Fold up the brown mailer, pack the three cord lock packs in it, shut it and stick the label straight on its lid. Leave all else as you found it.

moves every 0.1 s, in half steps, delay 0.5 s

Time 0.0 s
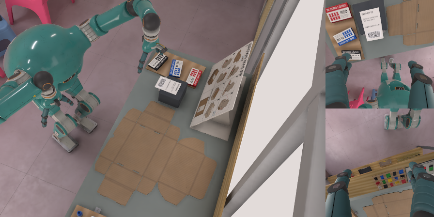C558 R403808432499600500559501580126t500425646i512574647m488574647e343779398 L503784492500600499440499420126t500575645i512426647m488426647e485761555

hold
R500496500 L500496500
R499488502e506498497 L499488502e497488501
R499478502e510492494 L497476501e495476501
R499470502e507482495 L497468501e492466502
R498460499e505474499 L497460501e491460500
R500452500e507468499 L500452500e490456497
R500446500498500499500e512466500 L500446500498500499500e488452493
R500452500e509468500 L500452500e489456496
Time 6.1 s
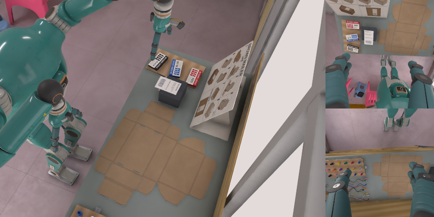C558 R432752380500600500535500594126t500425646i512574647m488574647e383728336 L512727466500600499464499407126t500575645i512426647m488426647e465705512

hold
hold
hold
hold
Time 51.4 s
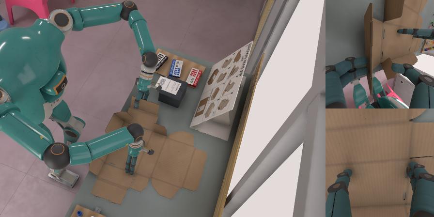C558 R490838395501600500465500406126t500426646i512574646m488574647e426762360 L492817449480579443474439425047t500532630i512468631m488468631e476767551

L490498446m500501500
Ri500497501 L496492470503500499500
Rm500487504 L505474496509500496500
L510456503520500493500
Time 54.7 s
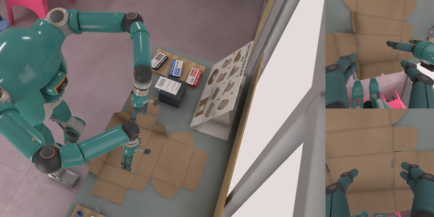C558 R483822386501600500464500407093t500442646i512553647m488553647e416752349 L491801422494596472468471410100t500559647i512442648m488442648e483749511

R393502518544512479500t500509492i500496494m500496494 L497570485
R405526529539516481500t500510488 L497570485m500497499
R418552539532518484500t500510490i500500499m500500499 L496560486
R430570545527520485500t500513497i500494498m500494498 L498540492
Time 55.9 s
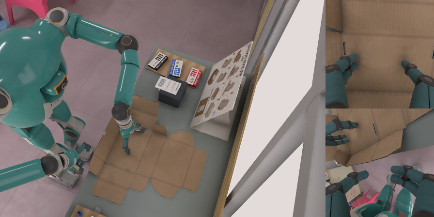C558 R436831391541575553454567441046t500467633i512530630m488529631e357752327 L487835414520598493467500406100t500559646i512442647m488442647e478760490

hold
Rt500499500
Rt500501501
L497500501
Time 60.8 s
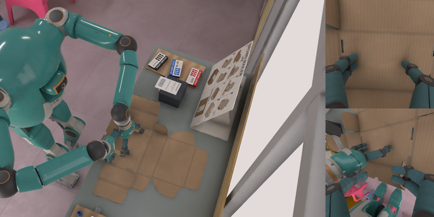C558 R470812393516587547471549418046t500468630i512531630m488530631e393753334 L486835413520598495467502406101t500559645i512442647m488440647e478759488

R569578447480500507500
R553580463485500505500
R533570478492500502500
R518554489496500500500 L501532503t500498501m500515503
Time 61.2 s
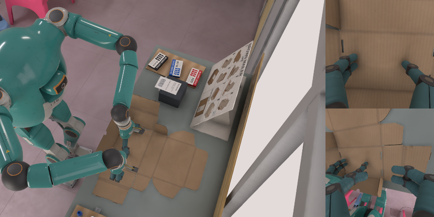C558 R481819372508597524468526409046t500468629i512531630m488531631e404753340 L486835413521598495467502406101t500560645i512442647m488440647e478759488

R506538497e508512507
R503520499 Lt500497501m500516503
R503508499
Lt500497501
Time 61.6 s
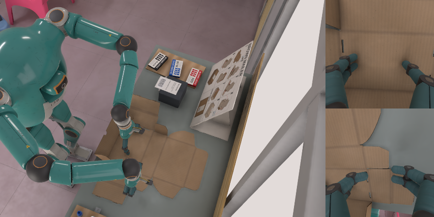C558 R492834364504599514467515407046t500468629i512531630m488531631e416762350 L486835413520598495467502406102t500560645i512442647m488441646e478759488

hold
R503504499
L501534503
R504504498 Lm500517502
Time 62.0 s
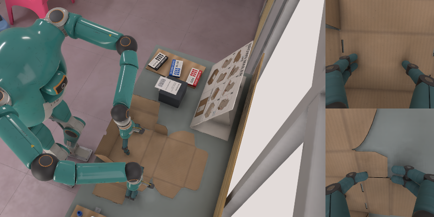C558 R492839363505599513467514407046t500468629i512531630m488531631e417763350 L486835413520598495467502406102t500560645i512442647m488441646e478759488

R505506499 Lt500497501
R505506499
Lt500496501m500518503
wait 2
R503506499
R505510503 Lt500495501
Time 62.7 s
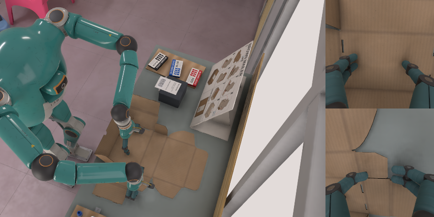C558 R493839363505599513467514407046t500468629i512531630m488531631e418764351 L486835413520598495467502406102t500560645i512442647m488441646e478759488

R506514506 Lm500519503
R505514503
R503512499
R503510499
R503510502 Lm500520503
R505508507i500500501
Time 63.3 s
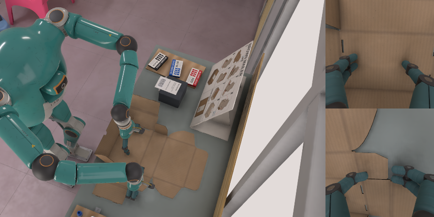C558 R493840364505599513467514407046t500468629i512531630m488531631e418764352 L486835413520598495467502406102t500560645i512442647m488441646e478759488

R506508513m500500501
R507508516 Lt500494501
R507508516 Lm500521503
Rm500499501
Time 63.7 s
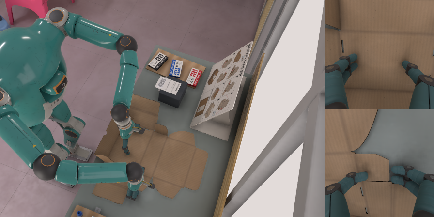C558 R493841364505599513467514407046t500468629i512531630m488531630e419765352 L486835413520598495467502406102t500560645i512442647m488441646e478759488

hold
Rm500496501 Lm500522503
Ri500497501
Ri500496501m500495501 Lt500494502
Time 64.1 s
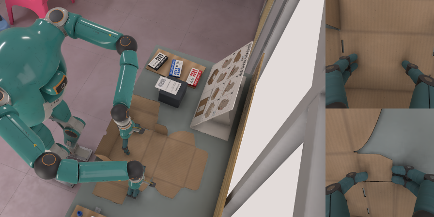C558 R494841366505599512467513407048t500468629i512532630m488533630e419765353 L486835413520598495467502406101t500560645i512442647m488441646e478759488

R505508507 Lm500523503
R503506506502498501500i500495500m500494501
R505504507499498502500i500495500m500494500 Lt500494501
R506498510492500502500i500495499m500494500
R508488514483500506500i500495499m500494499 Lm500523502
R510478519472500512500m500493499 Lm500524502
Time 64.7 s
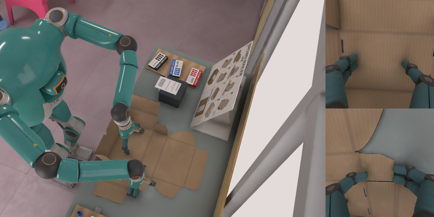C558 R494841366505599512467513407049t500468630i512533631m488534631e420765353 L486835413520598494467502406101t500559646i512442647m488441646e478759488

R513468530462500515500i500494498m500493498
R516462541462500515500m500492498
R519464548476498509500i500493497m500491497
R517474547491498504500i500492497 Lm500525502
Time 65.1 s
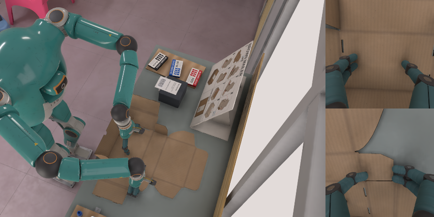C558 R494840366502600505467505406048t500468630i512533632m488533632e421763355 L486835413520598494467502406101t500559646i512442647m488441647e478759488

R517488539i500491497m500489497 Lt500494500
R511498525503500499500m500490497
R504498505509500496500
R495502481517500494500m500493499 Lt500493501m500525502
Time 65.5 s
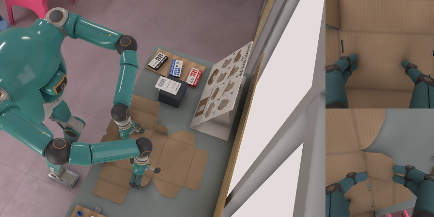C558 R496831371493598480467478408049t500468630i512534632m488534632e429757366 L486835413520598494467502406101t500560646i512442647m488441646e478759488

R486512453527500493500m500496500e458500437 Lt500492501
R481526441536498489500i500502501m500498501
R483546444546498485500i500505502m500503502
R491554460549500482500i500505502m500506502 Lt500491502
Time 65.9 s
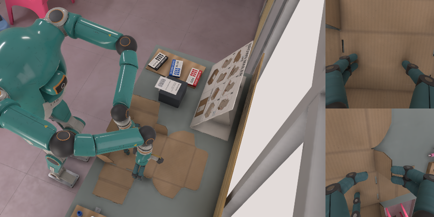C558 R497827375494598480467479408043t500468629i512527629m488528629e431755367 L487835414521598495467502406102t500560645i512442647m488442646e478759488

R499548486547502483500m500506501
R509530512538500485500i500502500
R514510531529500489500
R517486539523500492500 Lt500491501
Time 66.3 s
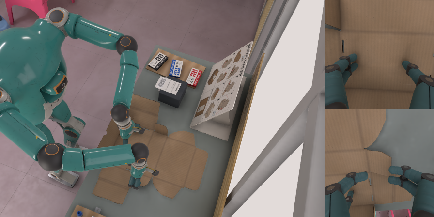C558 R493832366502600506468506406041t500468630i512527630m488525629e420759353 L487835414521598495467502406102t500560645i512442647m488442646e478759488

R517462539520500493500
R518450545519500495500 Lt500490501
R524458560514500496500e513484510 Lm500526502
R530480572508500498500
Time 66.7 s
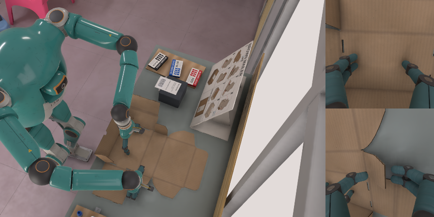C558 R494838368513593534469537412046t500468629i512531631m488530630e414768348 L486835413520598495467502406102t500560645i512442647m488441646e478759488

R531508575
R527532566
R521544549
R514544531 Lm500527502
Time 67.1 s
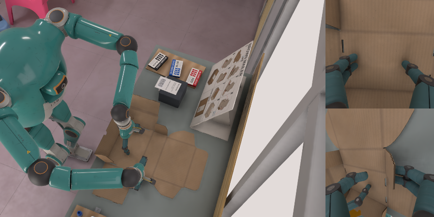C558 R498829379517587546471549418047t500468629i512531630m488531631e415767349 L486835413520598495467502406101t500560645i512442647m488441646e478759488

R510534515
R504512505499500502500
R500480496497500501500m500500501
R495446485492500502500
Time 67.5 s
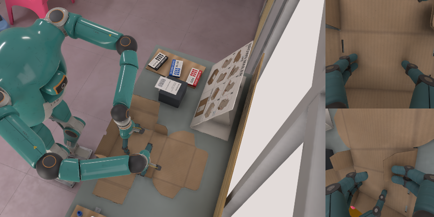C558 R503833393517586547471550418047t500468629i512531630m488531630e421770355 L486835413520598495467502406101t500559645i512442647m488441646e478759488

R479414472483500506500e487428474 Lt500491502
R459414458479500509500e475420467
R439442438476500509500 Lm500528502
R424474420476500509500 Lm500528501
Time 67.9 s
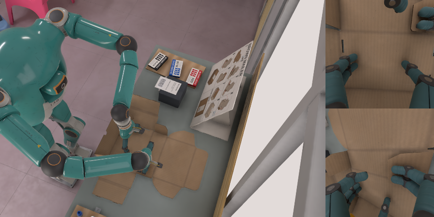C558 R504834395516587546471549418046t500468629i512531630m488531630e422770356 L486835413520598495467502406101t500559645i512442647m488441646e478759488

R417498411478500510500 Lt500491501
R419514412481500510500
R421538416486500508500
R425558421490498506500e434502462
